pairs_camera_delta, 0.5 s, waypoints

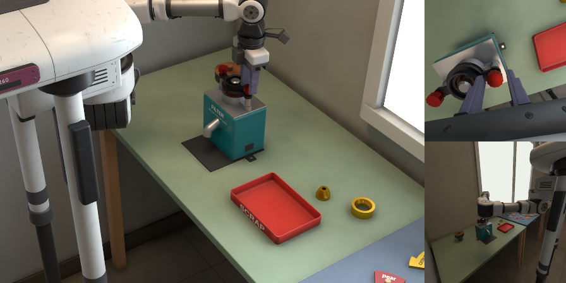R 94 -145 1816, -1 79 61, 41 56 -72, 36. Base. Camera 1212, 2 -79 -61

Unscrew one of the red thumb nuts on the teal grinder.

position x=+0 y=+0 z=+0 rotation rx=-0.2 ry=+7.1 rz=+5.3 grip=-36 | base forward=+0 left=+0 turn_left=+0.0
